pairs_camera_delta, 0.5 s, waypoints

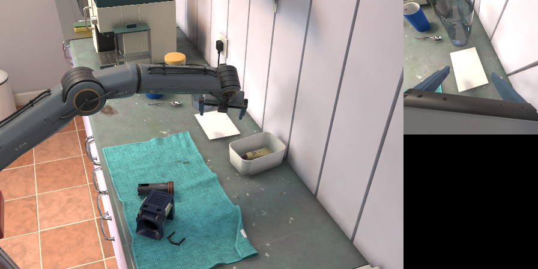R 70 -75 1597, -2 31 95, 99 11 -2, 128. Camera 943, 1 -82 -58

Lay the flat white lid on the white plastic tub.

position x=-14 y=+7 z=+63 rotation rx=+0.9 ry=-13.0 rz=-12.4
